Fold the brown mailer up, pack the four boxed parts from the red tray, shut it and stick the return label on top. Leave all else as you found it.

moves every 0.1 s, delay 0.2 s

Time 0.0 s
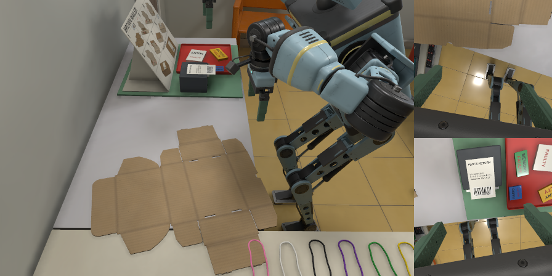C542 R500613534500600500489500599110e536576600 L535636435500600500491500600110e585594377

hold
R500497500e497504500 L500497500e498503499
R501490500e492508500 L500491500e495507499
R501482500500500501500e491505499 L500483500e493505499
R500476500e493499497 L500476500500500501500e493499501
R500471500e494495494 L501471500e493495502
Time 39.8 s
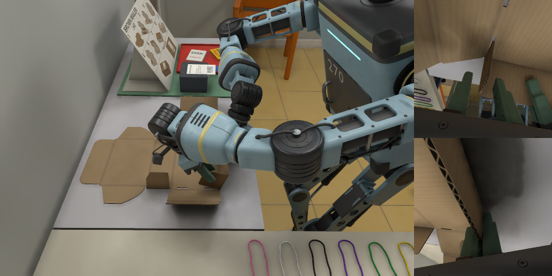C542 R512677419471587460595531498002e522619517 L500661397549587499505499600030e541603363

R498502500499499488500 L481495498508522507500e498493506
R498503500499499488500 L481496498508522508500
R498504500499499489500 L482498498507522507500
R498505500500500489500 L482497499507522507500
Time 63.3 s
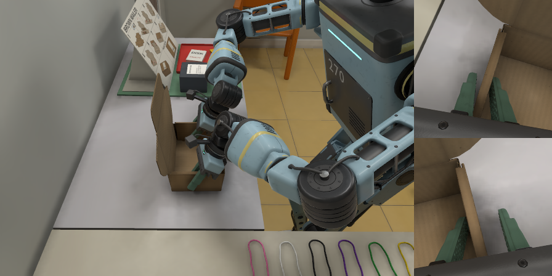C542 R486679453449585514505486599043e521613520 L488675396448584483489513599018e554614339

hold
hold
hold
L497503499498498499500
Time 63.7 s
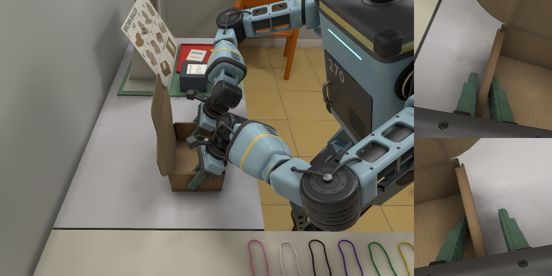C542 R486679453449585514504486599043e521613520 L488675396448584485490511599016e554614338

L497503500502500500500
L497503501505501500500
L497502501507503500500
L497504501505502500500
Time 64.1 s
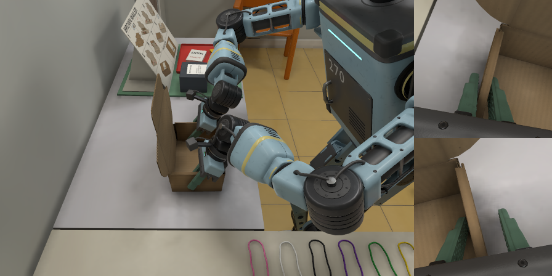C542 R486679453449585514504486599043e521613520 L488676397447585493494505600012e557615336

L497507500
L497511499
L497515499499499500500
L498517499
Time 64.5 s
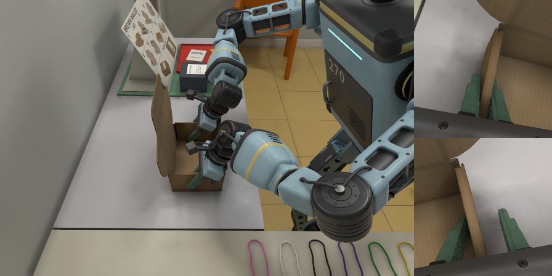C542 R486679453449585514505486599043e521613520 L488676397447585499497499600010e558616334

L499518499
L499519499
L499521499
L499521499e498506505
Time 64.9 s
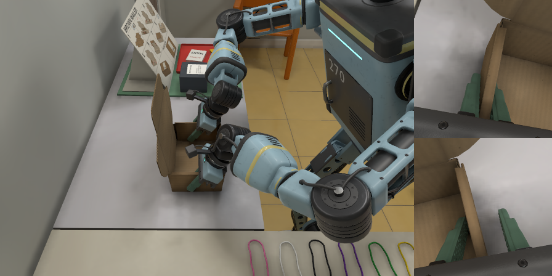C542 R486679453449585514505486599043e521613520 L488679397446584500498499600010e559617334

hold
hold
L498519499
L498519499
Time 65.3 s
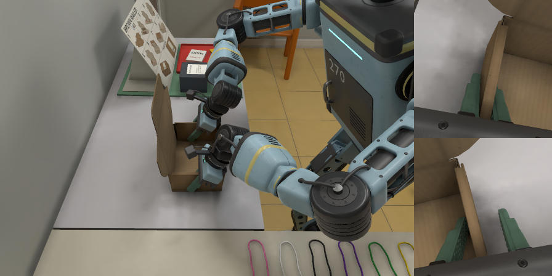C542 R486679453449585514505486599043e521613520 L488679397448585499497499600010e558616334

hold
hold
hold
hold
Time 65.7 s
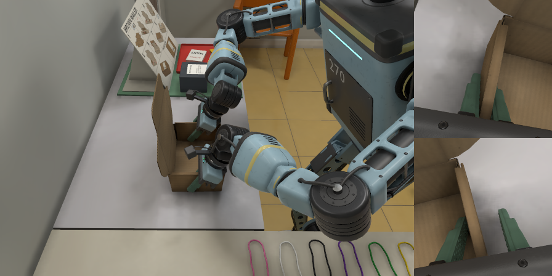C542 R486679453449585514505486599043e521613520 L488680397448586499497499600010e558616335

hold
hold
R498510502501500502486 L498519499499499502520
hold
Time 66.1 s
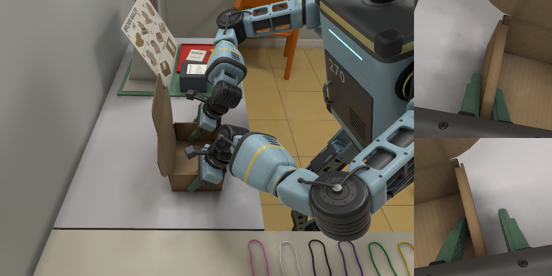C542 R486679453449585515505486599043e521613520 L488680397448586499497499600010e558616335

hold
hold
R498512505 L497518497497497503500
R498517505 L497518493493495503500
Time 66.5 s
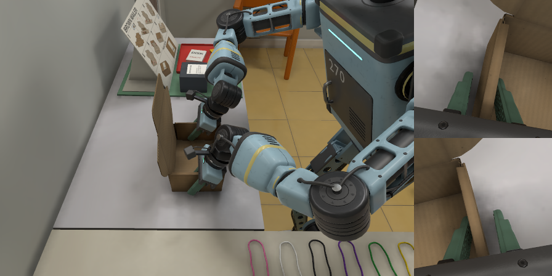C542 R486679453449585513504487599030e521613520 L488680397449586499497499600030e558616335

R498521505 L498519491490493503500
R498524505 L498521490488493503500
R498524505 L498521492490494503500
hold
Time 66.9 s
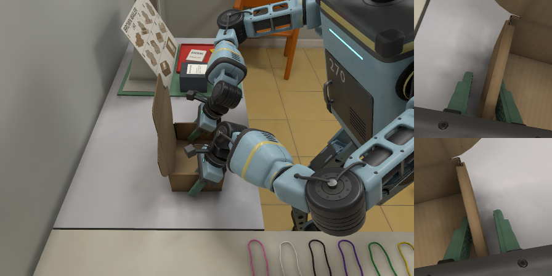C542 R486680453449585513504488599030e521614520 L488680395450586487491510599031e555616338

R498523506
hold
hold
hold
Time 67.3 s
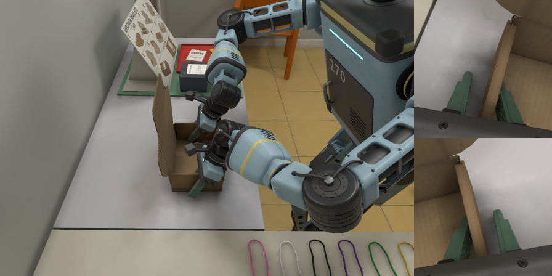C542 R486680453450586512504488599030e521614520 L488680395450585485490511599031e555616339

R497525505 L497514495
R497528505 L498508495
R497528506 L497507496
R497527506504501505500
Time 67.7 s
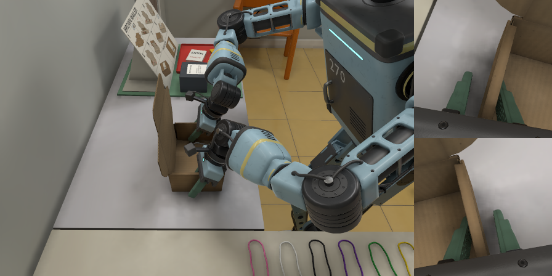C542 R486680453451586512504488599030e521614520 L488680394451586485490512599032e555616338

R496520506
R496515506
R496514506
hold
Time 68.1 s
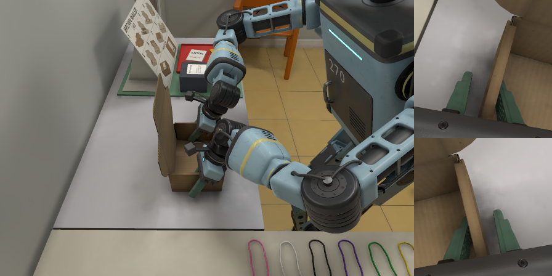C542 R487680453452587512504488599030e521614520 L488680394451586484490512599031e555617339

hold
R497509506 L497510494
R497503507 L497512494
R497498507
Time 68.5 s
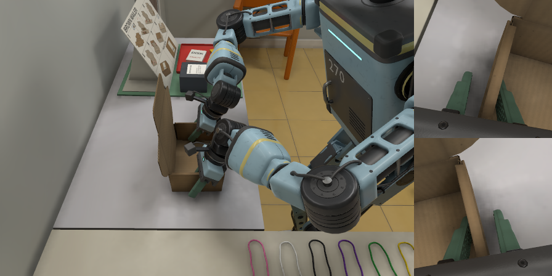C542 R486680453451586513504487599031e521614520 L488680394451586484490512599031e555616338

R497495508 L497513493
R497497507
hold
R497506506
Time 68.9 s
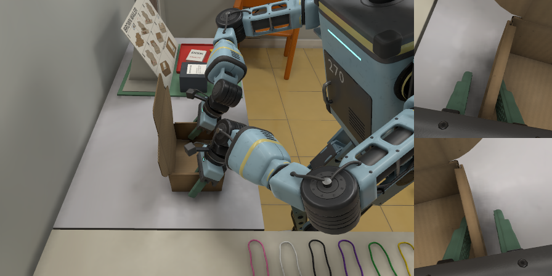C542 R486678454449585514504486599031e521612521 L488680395450585485490512599032e555617338

R498512506
R498516506
R498520506
R498523506
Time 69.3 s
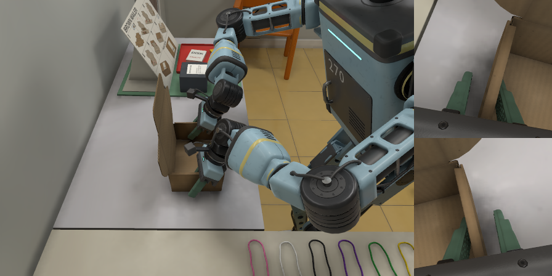C542 R486679454447584513504487599031e521613521 L488680395450585484490512599031e555616339

R498525506
R498524506
hold
hold
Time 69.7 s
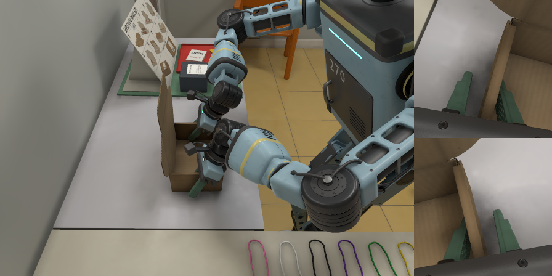C542 R486680453449585513504488599030e521614520 L488680395450585484490512599031e555617339

hold
R499495500498498502530 L498512493497497503513
R504469494493495501500
R514446493491496498500
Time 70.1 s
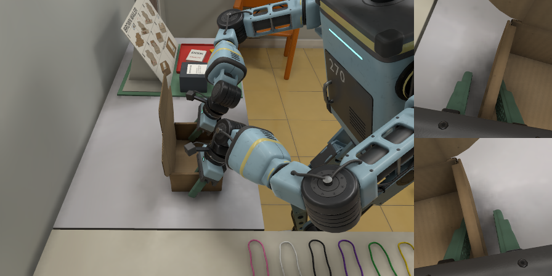C542 R487680453452587511503489599030e521613522 L488680394451585484489512599037e555617339

R526443500493499491500 L497513497
R525457519494508488500 L497516501502502503500
R518473537494517488500 L497520504505504503500
R512484547495523489500 L498522499501501502500
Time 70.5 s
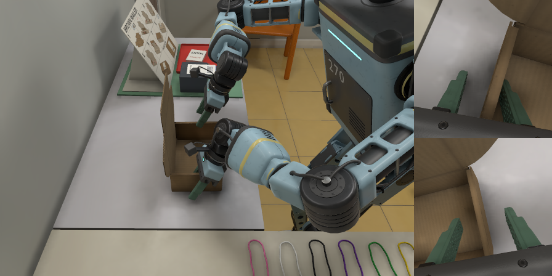C542 R496658455460592501504501600060e522603532 L488680394450585484489512599044e555617338

R507491548495524490500 L498522494494497502500
R502496548495525489500 L498522493
R499500547495524489500 L498518496e500506504
R496501546496524490500 L499497500503501503500e503496493
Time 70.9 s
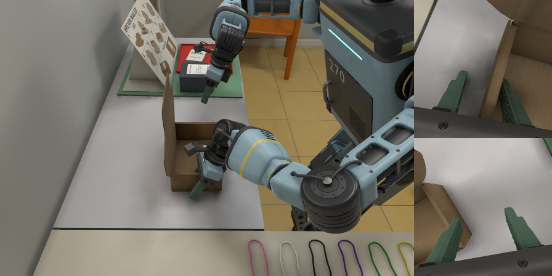C542 R500652476476597504538506592060e529601549 L488680394451585483489513599044e555617339

R495501545496524490500 L503471505508504501500
R496501546496525490500 L513449507509505498500
R498501549496524491500 L524443503508504493500e507470479
R496503556496523493500 L526453486507503489500e515471473
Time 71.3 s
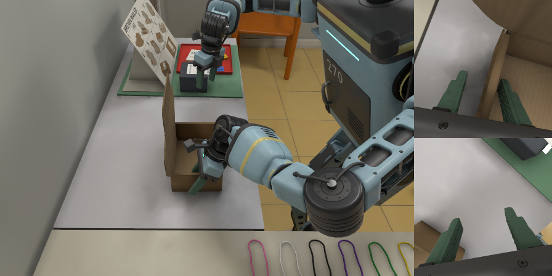C542 R498652496492600503569503572060e539600562 L491668396453588493494504600044e557611333

R493504562497522495500 L521460468508503487500
R492504564499519498500 L516468455509503487500
R493506565500516499500 L515473448509503488500
R493505566501515500500 L514474446509502488500
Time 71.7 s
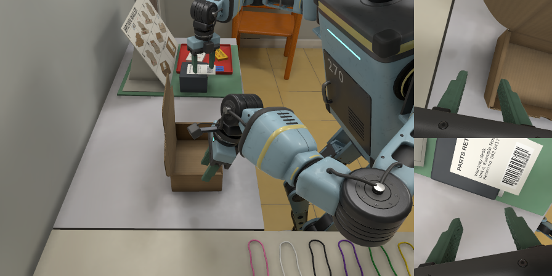C542 R496653521500600499589500546060e552598574 L500650384468595506498493600044e566601320

R493505567501516500500 L512476450508502489500
R492504567501516500500 L507485469505501493500
R492504566500516500500 L502496489
R491505566500516500500
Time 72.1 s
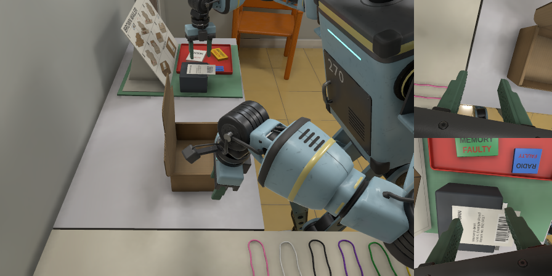C542 R492654550500600500597500524060e563596581 L505640364482597517499482598044e578596311

R491505567501516500500
R493505565501516500500
R493510562501516500500e493500497
R494529544501515500500 L500501500
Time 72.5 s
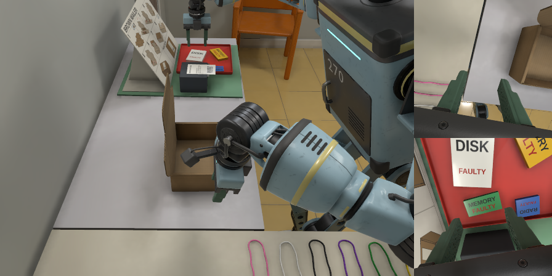C542 R489656579500600499600500500060e566596582 L505640364482597517499483598044e578597311

R496545524501514500500
R499536509501509500500
R499514502
hold
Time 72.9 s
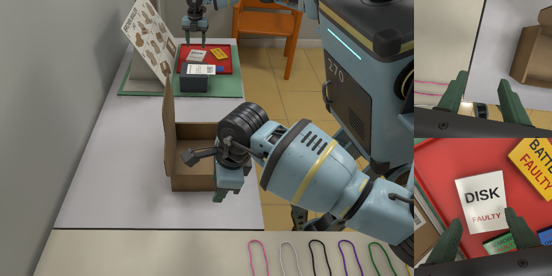C542 R487669592500600500598500480060e562599580 L505640364482597517499483599044e578596311

hold
hold
hold
L500501500
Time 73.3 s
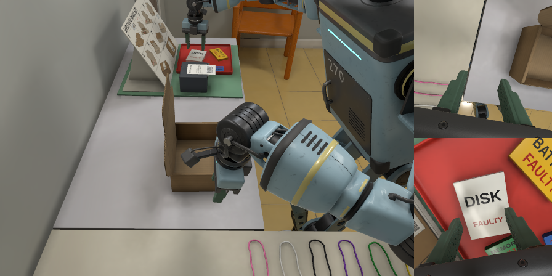C542 R487670592500600500598500480060e562599580 L505640364482597517499483599044e578596311

L500502500
hold
hold
hold
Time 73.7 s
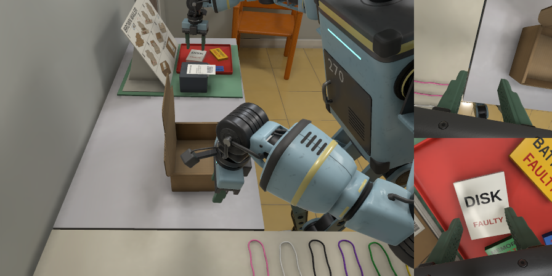C542 R487670592500600500598500480060e562599580 L505641364482597517499483599044e578597311

R501505499500500500531
R502508499
R502510499500501500500
R501510499
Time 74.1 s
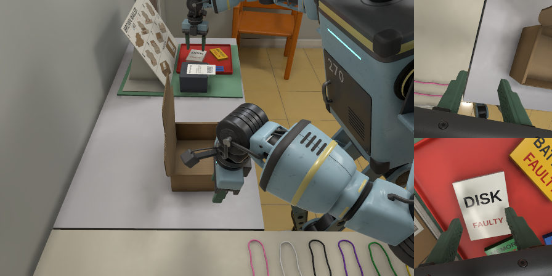C542 R487671591500600500598500480075e562600580 L505641364482597517499483599044e578597311

R501514499
R501517500
R500515500
R499510500
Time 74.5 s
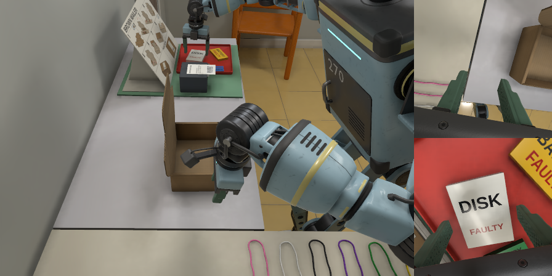C542 R488677591500600500598500479091e561601579 L505641364482597517499483598044e578597311

R500505500
hold
hold
hold
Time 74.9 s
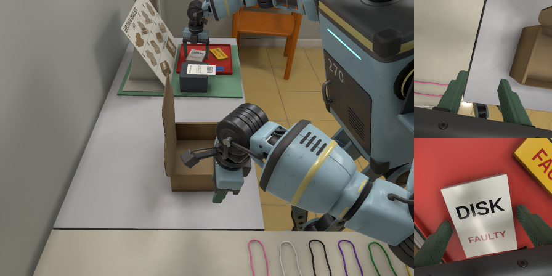C542 R488680591500600500598500479091e561602579 L505641364482597517499483599044e578597311

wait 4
R501499500500500500497
hold
R500500501500500500497
hold
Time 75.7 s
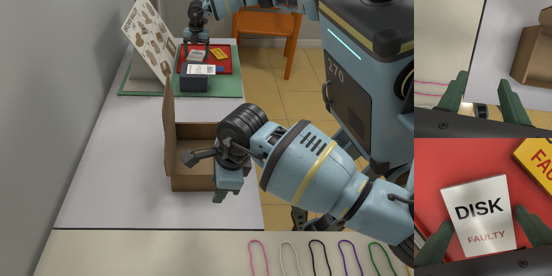C542 R488679591500600500598500479088e561602579 L505641364482597517499483598044e578597311

R500501500500500500497
R500500499
R500500500500500500497
hold
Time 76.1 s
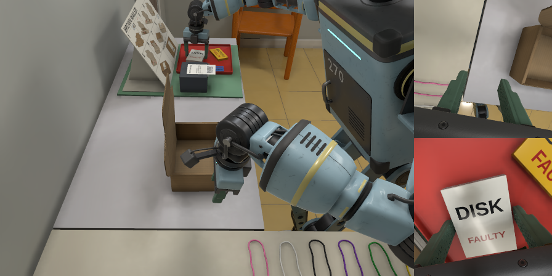C542 R488680591500600500598500479082e561602579 L505641364482597517499483599044e578597311

R500500500500500500497
hold
R500500500500500500497
hold
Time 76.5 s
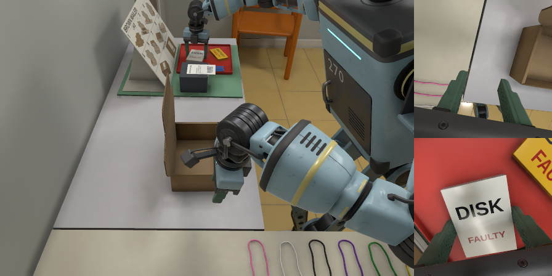C542 R488680591500600500598500479075e561602579 L505641364482597517499483598044e578597311

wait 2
R500485500
R500458499
R501443489499498500500
R503447472499493500500
R504464454500487499500
